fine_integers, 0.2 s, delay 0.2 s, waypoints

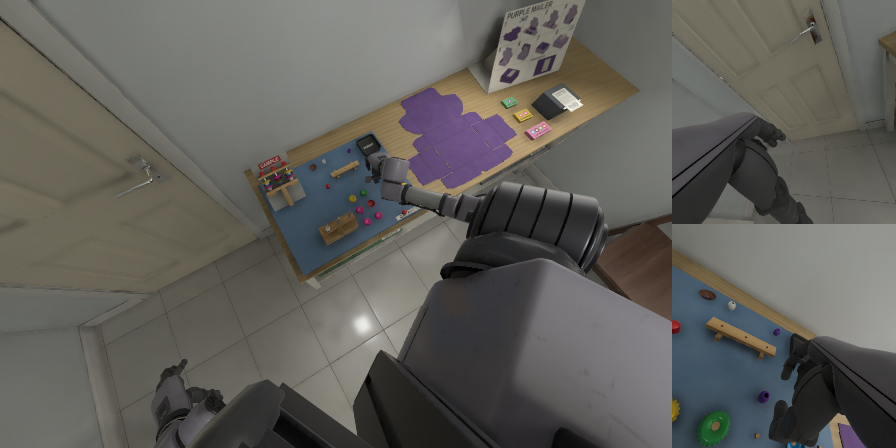R 316 -542 861, 0 0 -100, 71 -70 0, 15, tips 15 25 108, 23 67 110, 5 44 74, -11 40 66, -27 37 59. L 390 290 1016, 0 0 -100, -100 0 0, 96, tips 15 12 123, 26 -105 124, 5 -106 125, -16 -106 122, -40 -102 103. Base. Camera 187 -45 1710, 16 -27 -95, -86 -51 0
31621,-54167,86129,-28978,-12068,-1,1527,1530,2525,10848,2275,6737,10967,500,4368,7423,-1131,4005,6568,-2700,3738,5941,39026,29004,101558,-22214,22211,-5,9600,1501,1198,12309,2592,-10543,12444,500,-10619,12530,-1612,-10637,12167,-3973,-10203,10318,0,0,0

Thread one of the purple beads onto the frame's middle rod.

32018,-53750,84295,-28973,-12073,-9,1560,1533,2492,10834,2294,6786,10967,500,4371,7364,-1148,4002,6577,-2730,3732,5901,39013,28996,101501,-22220,22211,0,9600,1500,1194,12310,2592,-10540,12445,500,-10616,12531,-1612,-10637,12167,-3972,-10202,10319,-19,-13,5
